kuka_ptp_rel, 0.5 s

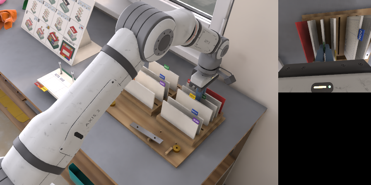R joints 11 52 73 0 55 -91, 714 -123 109, 0 0 -100, -99 17 0, 4. Torso joints 480. Camera -30 -309 826, 62 36 -70, 56 -83 6

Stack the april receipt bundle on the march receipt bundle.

PTP_REL {A1 -1.91, A2 -10.39, A3 6.32, A4 -3.88, A5 -0.86, A6 5.35}
GRIP(0.0)
